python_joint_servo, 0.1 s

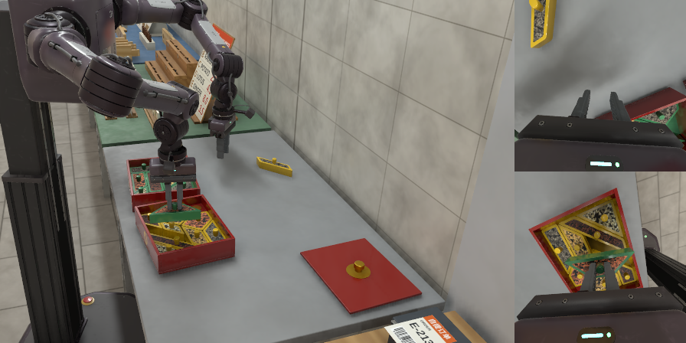R joints 87 55 -115 127 -68 -18 61, 325 -201 122, 1 0 -100, -99 -14 -1, 14. L joints 83 43 -109 104 -68 -11 -48, 426 184 98, 0 1 -100, -29 -96 -1, 36. Torso joints 827. Base. Camera 511 -1357 795, 2 90 -44, 100 0 4
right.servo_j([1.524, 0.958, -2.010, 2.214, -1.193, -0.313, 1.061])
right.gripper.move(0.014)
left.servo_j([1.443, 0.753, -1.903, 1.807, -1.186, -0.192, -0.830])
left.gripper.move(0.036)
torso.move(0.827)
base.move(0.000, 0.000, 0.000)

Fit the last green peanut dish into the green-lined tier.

right.servo_j([1.465, 0.742, -1.979, 2.232, -1.230, -0.361, 1.285])
right.gripper.move(0.000)
left.servo_j([1.440, 0.721, -1.887, 1.603, -1.176, -0.115, -0.822])
torso.move(0.831)
